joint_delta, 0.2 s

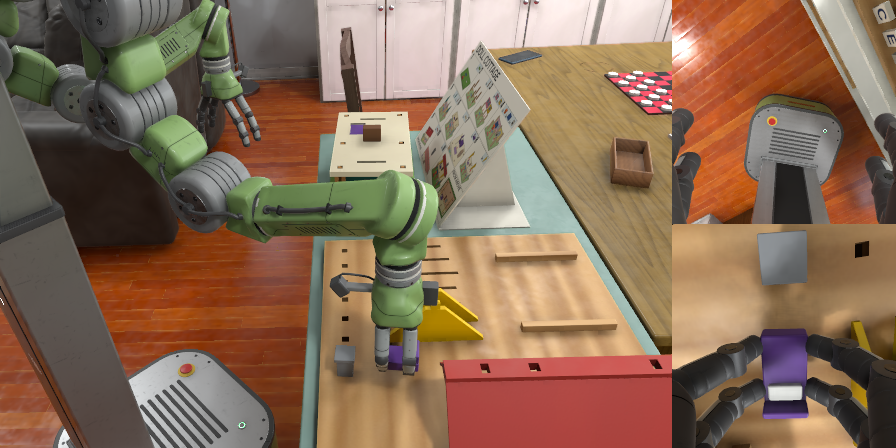R joints 74 -15 52 70 129 136 17, 188 -573 65, 0 -1 -100, 79 61 0, 28, tips 19 -21 146, 18 23 146, -18 23 146, -18 -22 146. L joints -13 -37 76 74 120 148 -128, 400 123 128, 0 0 -100, 17 -98 0, 126, tips 18 74 147, 18 -74 147, -18 -74 147, -18 74 147. Torso joints 699. Base. Camera -244 -920 679, 56 60 -57, 71 -70 -4

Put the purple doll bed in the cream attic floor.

R472465595488427596425485t500515494i500476491m500477491r500523491 B500500500
